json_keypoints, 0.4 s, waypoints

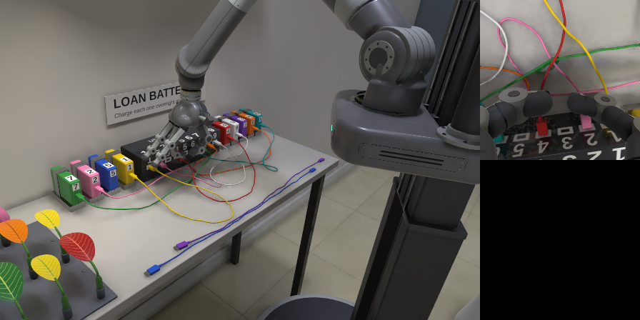R 557 -102 97, 1 8 -100, 61 79 7, 14, tips 0 -20 158, 30 125 157, 0 17 160, -30 123 158. Base. Camera 223 848 608, 16 -88 -46, -97 -22 8
{"arm": {"points": [556.5, -111.8, 217.1, 546.8, -115.3, 96.3, 567.7, -88.4, 98.7], "thumb": [0.0, -20.0, 158.0], "index": [30.3, 125.0, 156.6], "middle": [0.0, 17.4, 160.2], "ring": [-30.3, 123.2, 158.4]}, "base": [0.0, 0.0, 0.000]}

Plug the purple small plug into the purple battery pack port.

{"arm": {"points": [434.8, -199.7, 217.3, 424.9, -200.1, 96.6, 454.7, -184.2, 98.8], "thumb": [0.0, -20.4, 157.8], "index": [30.3, 125.1, 156.5], "middle": [0.0, 17.3, 160.3], "ring": [-30.3, 126.5, 155.0]}}
